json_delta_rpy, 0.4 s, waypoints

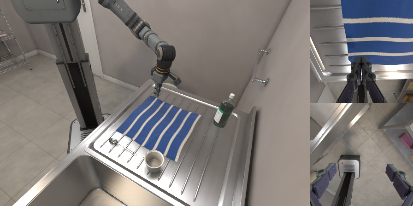R 642 -216 245, 0 0 -100, 0 -100 0, 106. L 430 443 73, -10 -10 -99, 69 -73 0, 0. Camera 1059 226 601, -71 24 -67, 28 96 5

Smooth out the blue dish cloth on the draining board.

{"right": {"position": {"x": -0.9, "y": 0.3, "z": 0.7}, "rotation": {"roll": 0.0, "pitch": -0.1, "yaw": 0.0}}, "left": {"position": {"x": -56.6, "y": -6.6, "z": -37.0}, "rotation": {"roll": -4.2, "pitch": 1.1, "yaw": -0.6}, "grip": 0.27}}
